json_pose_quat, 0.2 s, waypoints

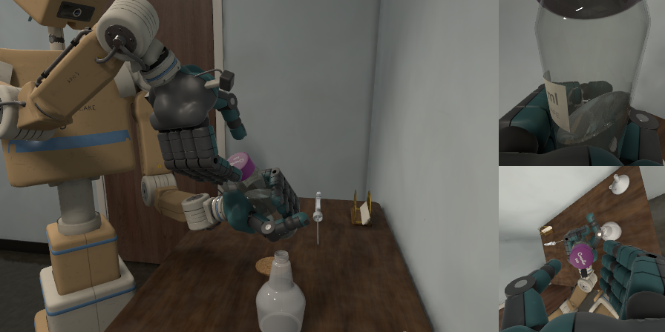R 620 185 403, -9 63 -77, 37 -70 -61, 79, tips 0 -55 181, 43 50 184, 14 50 184, -14 50 184, -43 50 184. L 664 339 288, 84 48 27, 54 -62 -57, 0, tips 0 51 180, 43 31 141, 14 31 141, -14 31 141, -43 31 141. Camera 1205 -149 547, -81 54 -25, 56 83 -1
{"right": {"position": [0.620, 0.185, 0.403], "rotation": [0.337, -0.921, -0.195, -0.022], "gripper": 0.079, "thumb": [0.000, -0.055, 0.181], "index": [0.043, 0.050, 0.184], "middle": [0.014, 0.050, 0.184], "ring": [-0.014, 0.050, 0.184], "little": [-0.043, 0.050, 0.184]}, "left": {"position": [0.664, 0.339, 0.288], "rotation": [0.435, -0.603, 0.035, -0.668], "gripper": 0.000, "thumb": [0.000, 0.051, 0.180], "index": [0.043, 0.031, 0.141], "middle": [0.014, 0.031, 0.141], "ring": [-0.014, 0.031, 0.141], "little": [-0.043, 0.031, 0.141]}}

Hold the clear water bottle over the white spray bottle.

{"right": {"position": [0.622, 0.203, 0.384], "rotation": [0.335, -0.921, -0.198, -0.018], "gripper": 0.072, "thumb": [0.000, -0.049, 0.180], "index": [0.043, 0.048, 0.184], "middle": [0.014, 0.048, 0.184], "ring": [-0.014, 0.048, 0.184], "little": [-0.043, 0.048, 0.184]}, "left": {"position": [0.665, 0.339, 0.288], "rotation": [0.433, -0.606, 0.035, -0.666], "index": [0.043, 0.034, 0.136], "middle": [0.014, 0.034, 0.136], "ring": [-0.014, 0.034, 0.136], "little": [-0.043, 0.034, 0.136]}}
